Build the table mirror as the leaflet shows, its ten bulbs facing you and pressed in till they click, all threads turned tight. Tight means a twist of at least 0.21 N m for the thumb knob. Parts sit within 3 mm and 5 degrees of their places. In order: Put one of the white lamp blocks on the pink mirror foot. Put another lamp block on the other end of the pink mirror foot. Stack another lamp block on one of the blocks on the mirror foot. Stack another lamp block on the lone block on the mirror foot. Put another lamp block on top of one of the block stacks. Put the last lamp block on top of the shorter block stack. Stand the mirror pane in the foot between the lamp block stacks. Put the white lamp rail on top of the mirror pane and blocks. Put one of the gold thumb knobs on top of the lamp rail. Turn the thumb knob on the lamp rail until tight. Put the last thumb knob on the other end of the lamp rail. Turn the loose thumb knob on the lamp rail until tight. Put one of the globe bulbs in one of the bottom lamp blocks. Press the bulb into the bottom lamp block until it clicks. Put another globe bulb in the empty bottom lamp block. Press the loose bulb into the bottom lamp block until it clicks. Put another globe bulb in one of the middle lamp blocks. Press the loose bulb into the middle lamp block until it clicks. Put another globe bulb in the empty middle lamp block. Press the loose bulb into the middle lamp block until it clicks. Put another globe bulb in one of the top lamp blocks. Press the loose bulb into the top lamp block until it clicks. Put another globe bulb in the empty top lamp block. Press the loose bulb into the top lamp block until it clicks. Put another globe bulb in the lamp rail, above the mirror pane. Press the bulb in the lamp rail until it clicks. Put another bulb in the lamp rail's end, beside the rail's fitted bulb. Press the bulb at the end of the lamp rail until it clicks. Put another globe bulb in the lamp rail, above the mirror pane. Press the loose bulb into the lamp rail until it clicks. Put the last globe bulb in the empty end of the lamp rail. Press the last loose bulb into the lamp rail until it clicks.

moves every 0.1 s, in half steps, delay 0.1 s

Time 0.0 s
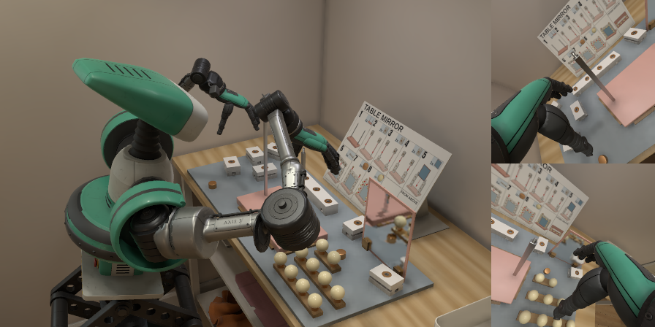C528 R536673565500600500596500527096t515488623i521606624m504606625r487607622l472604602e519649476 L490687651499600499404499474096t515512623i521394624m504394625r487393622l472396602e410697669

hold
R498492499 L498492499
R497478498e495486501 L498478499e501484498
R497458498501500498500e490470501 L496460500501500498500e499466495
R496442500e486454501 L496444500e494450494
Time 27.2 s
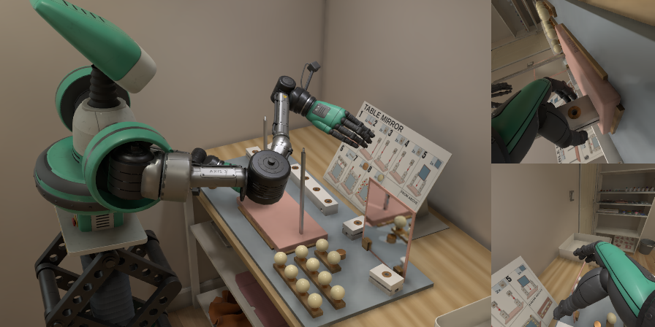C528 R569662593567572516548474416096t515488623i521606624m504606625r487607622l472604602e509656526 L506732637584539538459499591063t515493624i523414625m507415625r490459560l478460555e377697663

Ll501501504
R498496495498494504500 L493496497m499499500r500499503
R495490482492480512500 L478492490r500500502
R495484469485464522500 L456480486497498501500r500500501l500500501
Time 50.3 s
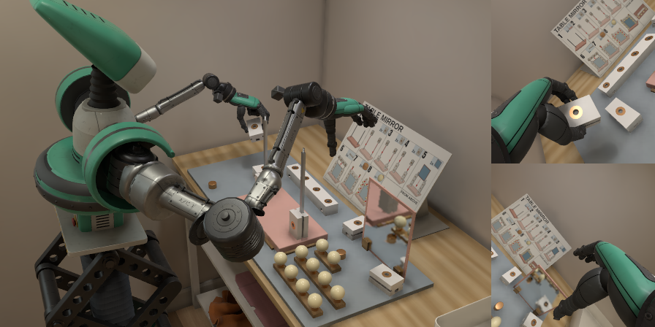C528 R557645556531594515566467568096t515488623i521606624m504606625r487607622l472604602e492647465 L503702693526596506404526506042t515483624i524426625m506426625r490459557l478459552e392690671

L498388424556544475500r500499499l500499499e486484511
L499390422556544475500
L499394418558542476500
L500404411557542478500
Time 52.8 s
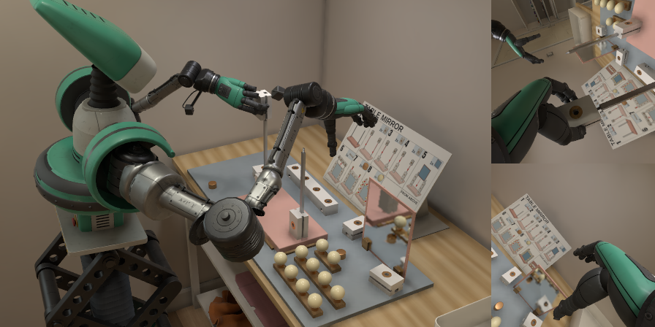C528 R557645556531594515566467568096t515488623i521606624m504606625r487607622l472604602e492647465 L506662637583540539458499591042t515483624i524425625m506426625r490458556l478458551e396684676

L500510500
L500512500
L500512500
L500512500
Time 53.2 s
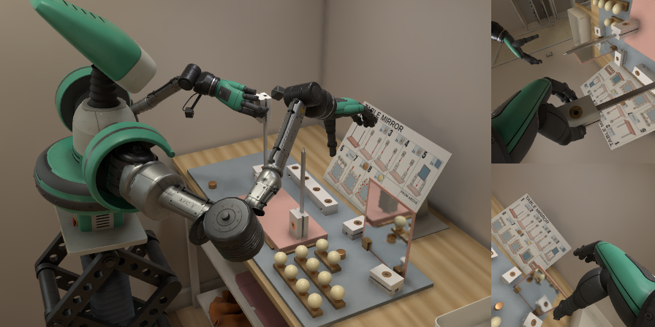C528 R557645556531594515566467568096t515488623i521606624m504606625r487607622l472604602e492647465 L506664637583540539458499591042t515483624i524425625m506426625r490458556l478458551e394684675

L498510499
L500510500
L500508500
L500506500
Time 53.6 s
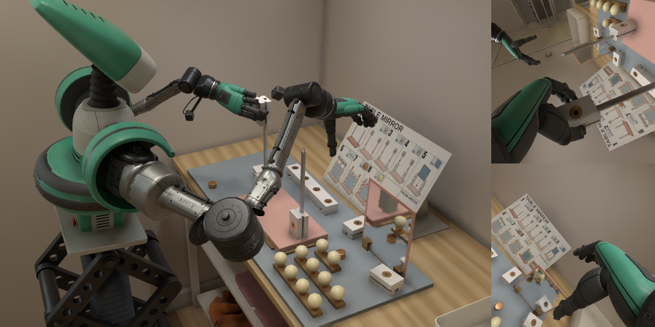C528 R557645556531594515566467568096t515488623i521606624m504606625r487607622l472604602e492647465 L506666637583540539458499591042t515483624i524425625m506426625r490458556l478458551e393685675

hold
hold
hold
L500516500
L500536500
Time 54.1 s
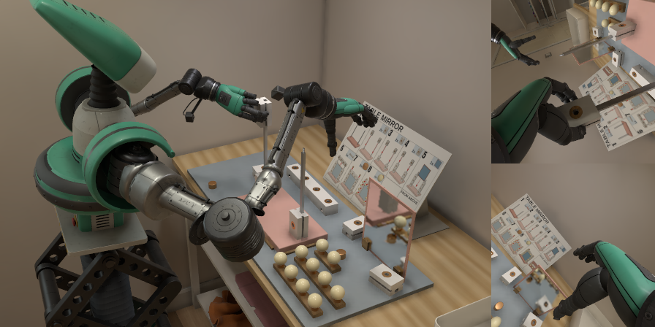C528 R557645556531594515566467568096t515488623i521606624m504606625r487607622l472604602e492647465 L506667637583540539458499591042t515483624i524425625m506426625r490458556l478458551e393685675

L500558500
L500568500e468522483
L500576500e466522482
L500576500e469520481
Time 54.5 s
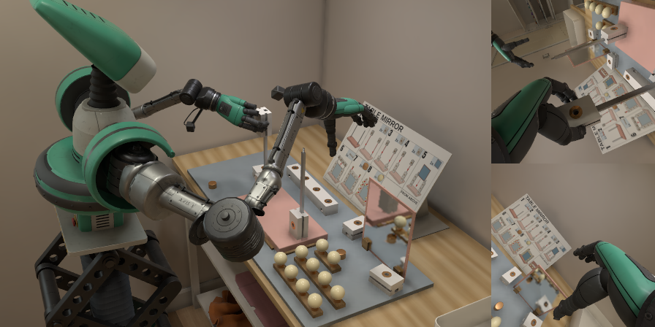C528 R557645556531594515566467568096t515488623i521606624m504606625r487607622l472604602e492647465 L506679637583540539458499591042t515483624i524425625m506426625r490458556l478458551e386689672

L500576500e471516482
L500576500e474516481
L500578500e477516483
L500576500e480516482
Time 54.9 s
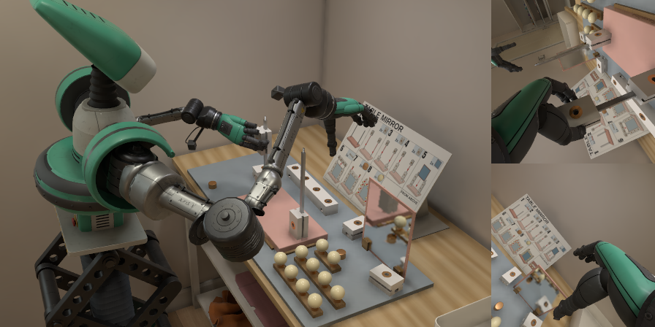C528 R557645556531594515566467568096t515488623i521606624m504606625r487607622l472604602e492647465 L506692637583540539458499591042t515483624i524425625m506426625r490458556l478458551e382691669

L500574500e483516483
L502568501e488512483
L500552500e493510488
L500532500e497506492
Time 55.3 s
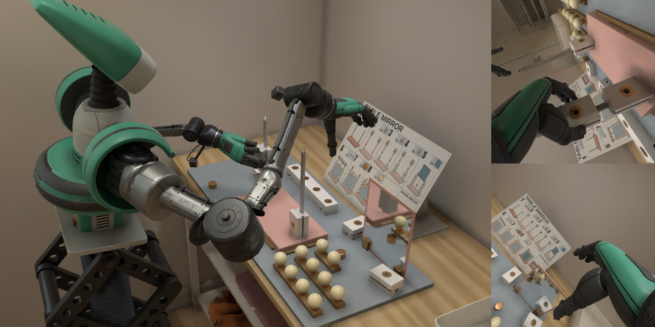C528 R557645556531594515566467568096t515488623i521606624m504606625r487607622l472604602e492647465 L506709637583540539458499591042t515483624i524425625m506426625r490458556l478458551e378695665

L500518500e499504497
L502512501499502502500e501502498
Le501500498
L500502500
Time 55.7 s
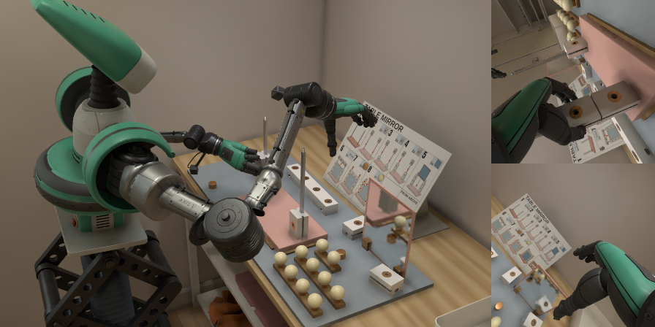C528 R557645556531594515566467568096t515488623i521606624m504606625r487607622l472604602e492647465 L506713637583541538458499591042t515483624i524425625m506426625r490458556l478458551e377695665

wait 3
Lt501483497i499508499m500508498r500499500
Lt500494499i500503499m500503499
Lt500501500i500499500m500499500r500501500
Lt500501500i500499500m500499500r500501500
Lt500501500i500498500m500498500
Lt500502500i500497500m500498500
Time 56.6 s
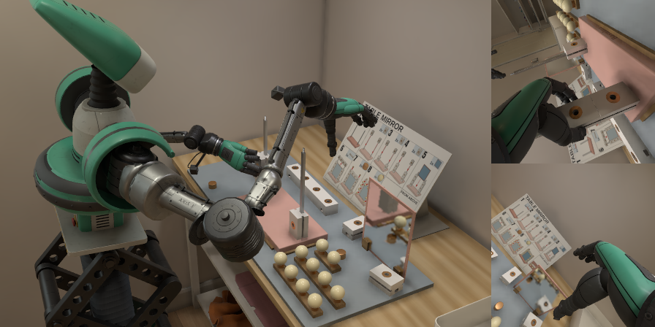C528 R557645556531594515566467568096t515488623i521606624m504606625r487607622l472604602e492647465 L506713637583541538458499591047t515486624i524423625m506424625r490458556l478458551e377695664

Lt500505500i500495500m500494500r500500501l500501501
Lt500508500i500491500m500490500r500502503l501503503
Lt500506500r500501506l500501503
Lr500501504l501501505
Lr500500503
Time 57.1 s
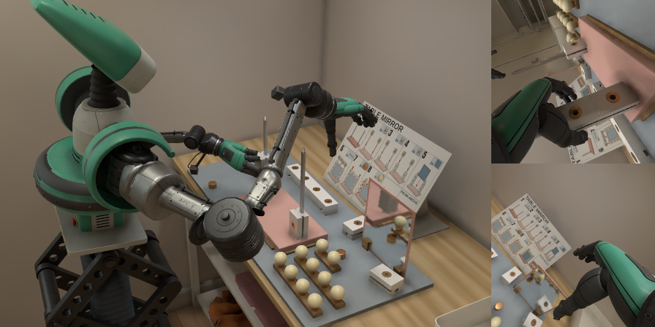C528 R557645556531594515566467568096t515488623i521606624m504606625r487607622l472604602e492647465 L506713637583541538458499591063t515493624i524414625m506414625r490460561l478460554e377695665

Lr500500502l500500503
L498500499r500500502l500500502
L487496494t500499500r500500502
L471490486499498502500r500500502l500500501
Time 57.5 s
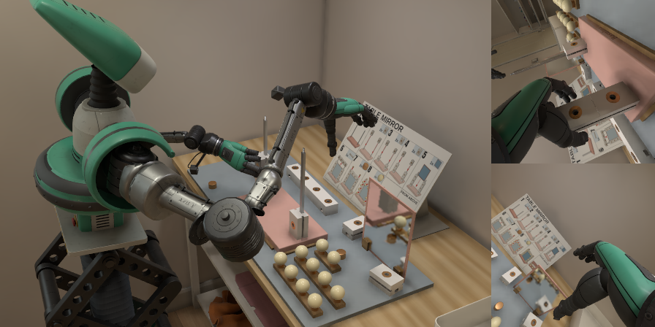C528 R557645556531594515566467568096t515488623i521606624m504606625r487607622l472604602e492647465 L506713637583541538458499591065t515493624i524414625m506414625r490460563l478460558e377695664

L452484471499494515500r500500502l500500501
L441480457497490530500
L443480453496486547500r500500501
L449486463492484558500l501501501
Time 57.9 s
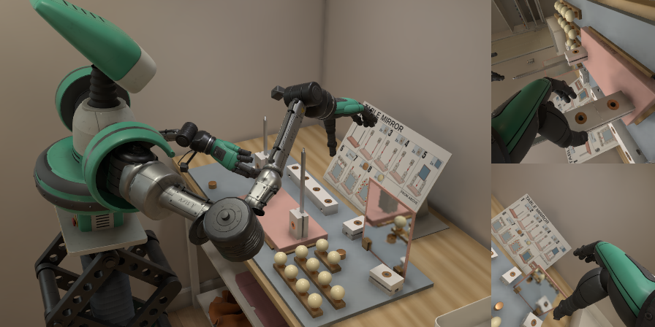C528 R557645556531594515566467568096t515488623i521606624m504606625r487607622l472604602e492647465 L498710632577549540456496590064t515493624i524414625m506414625r490460565l478460559e374697662

L460496497489486566500
L466506535485488566500
L475514577480494557500
L484518605477498549500e520472532
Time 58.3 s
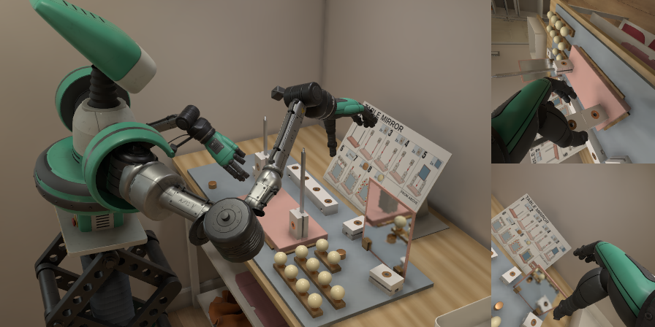C528 R557645556531594515566467568096t515488623i521606624m504606625r487607622l472604602e492647465 L487711632542581541453481586064t515493624i524414625m506413625r490460566l479461560e387696666

L494522621477500540500e519474526
L505522622475502535500e530478521
L522524618475504530500e550480517
L538524613476504528500
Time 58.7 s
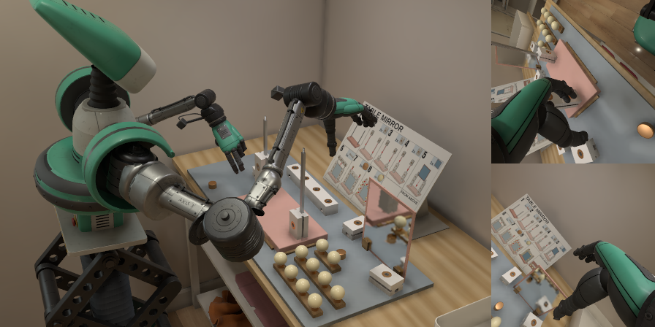C528 R557645556531594515566467568096t515488623i521606624m504606625r487607622l472604602e492647465 L485716652522593528458483589064t515493624i524414625m506413625r490460566l479461560e390692669

L560524599476506524500
L576522582475506519500
L581524562478506514500
L575526546484504510500
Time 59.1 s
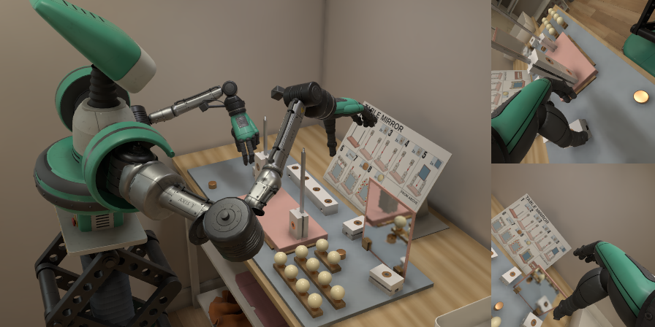C528 R557645556531594515566467568096t515488623i521606624m504606625r487607622l472604602e492647465 L497721673505600508464495593064t515493624i524414625m506413625r490460566l479461560e415686670

L563528534488504507500
L541536521
L519538511499502502500
L505528504
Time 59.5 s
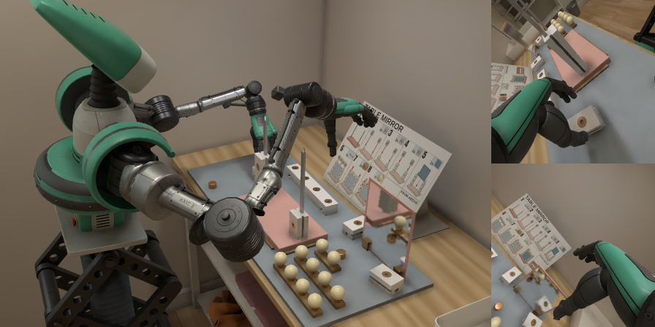C528 R557645556531594515566467568096t515488623i521606624m504606625r487607622l472604602e492647465 L508727678500600499467501594064t515493624i524414625m506413625r490460566l479461560e431678666

hold
hold
hold
L500512500
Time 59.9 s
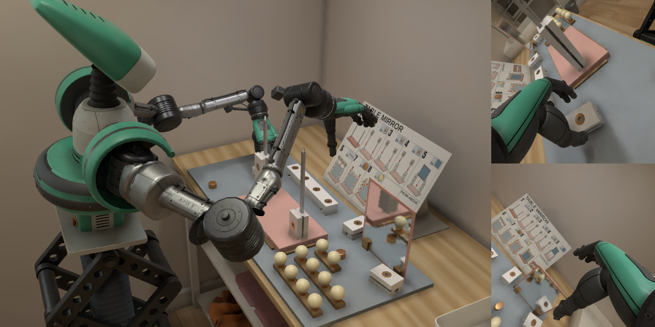C528 R557645556531594515566467568096t515488623i521606624m504606625r487607622l472604602e492647465 L508729679500600500467500595064t515493624i524414625m506413625r490460566l479461560e431678665

L499526502
L500540500501498498500
L502544501
L500542500
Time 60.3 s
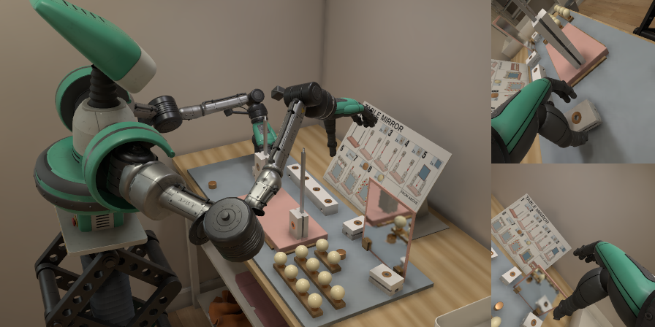C528 R557645556531594515566467568096t515488623i521606624m504606625r487607622l472604602e492647465 L508735679501600500467500594064t515493624i524414625m506413625r490460566l479461560e432680664

L500534500
L500518500
L500506500
hold
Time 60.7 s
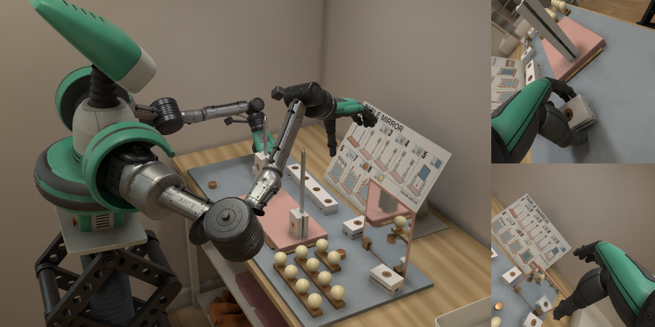C528 R557645556531594515566467568096t515488623i521606624m504606625r487607622l472604602e492647465 L509741679501600500466500594064t515493624i524414625m506413625r490460566l479461560e433680663

hold
Lt500495500i500505500m500505500
hold
Li500505500m500505500
Lt500496500i500505500m500505500
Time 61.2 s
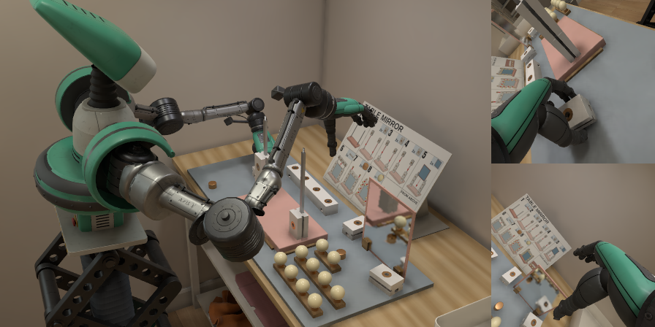C528 R557645556531594515566467568096t515488623i521606624m504606625r487607622l472604602e492647465 L509741679501600500466500594056t515489624i524418625m506418626r490460566l479461560e433680663

Lt500496500i500505500m500505500
Lt500496500i500505500m500505500
Lt500496500i500505500m500505500
Lt500496500i500505500m500505500
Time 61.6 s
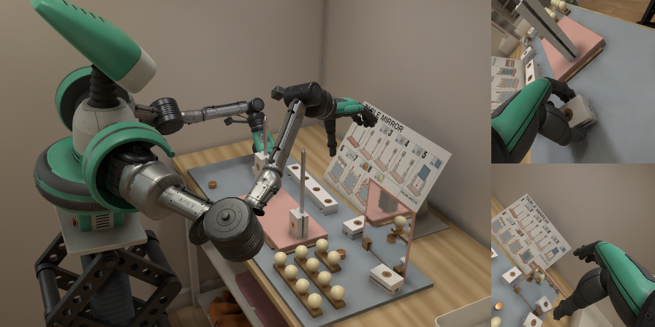C528 R557645556531594515566467568096t515488623i521606624m504606625r487607622l472604602e492647465 L509741679501600500466500594046t515485625i524424625m506423626r490460566l479461560e433680663

Li500502499m500502499
Lt501486498i499505499m500505498r500500498l500500498
Lt502477495i499509498m500509497r500500497l500500497
Lt502475494i499510498m500511497l501500497
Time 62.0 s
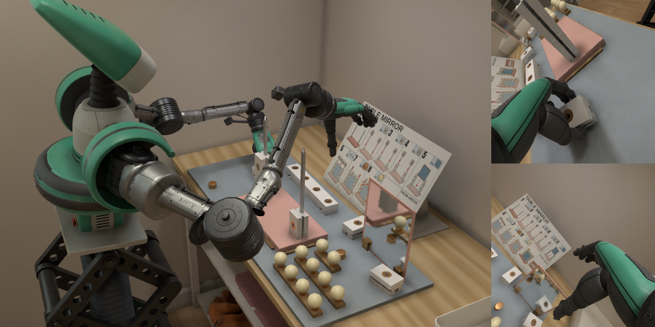C528 R557645556531594515566467568096t515488623i521606624m504606625r487607622l472604602e492647465 L508741679501600500466500594043t515483624i524425625m506425625r490460565l479461559e433680663

L500490500t502475495i499513498m500513497r500500497l501500497
L500476500t501477495r500500497
L501454498r500500497l500500498
L502432496501500498500r500500497l500500498
